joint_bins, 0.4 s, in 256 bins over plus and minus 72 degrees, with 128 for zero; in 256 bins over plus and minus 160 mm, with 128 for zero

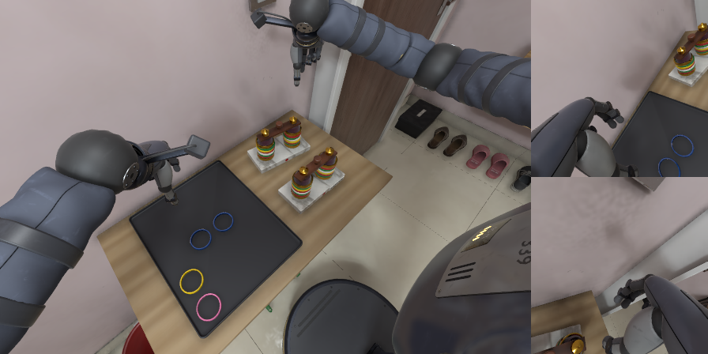R joints 67 30 -54 90 27 -114 84, 625 -240 262, 0 0 -100, 63 -78 0, 50, tips 15 15 125, 24 80 125, 7 80 126, -10 41 66, -22 39 60. L joints 92 59 -93 114 70 -57 36, 540 199 252, 0 0 -100, -90 43 0, 64, tips 15 -7 124, 24 -86 126, 6 -86 126, -10 -40 66, -21 -38 59. Torso joints 750. Base. Camera 209 222 645, 45 -35 -82, -65 -76 -3

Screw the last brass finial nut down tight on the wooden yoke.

done
